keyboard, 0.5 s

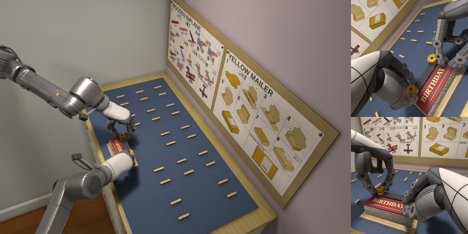R -140 805 590, -9 76 64, 87 -25 43, 4, tips 17 40 135, 25 60 136, 7 61 136, -11 43 72. L -153 795 692, -1 100 2, -100 -1 0, 18, tips 16 -33 134, 26 -66 135, 7 -68 135, -11 -45 65. Base. Camera 868, 5 70 71, 100 -7 0

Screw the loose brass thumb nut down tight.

L> f1 w2 e51 x16 thumb 0 -1 0 index 0 -1 1
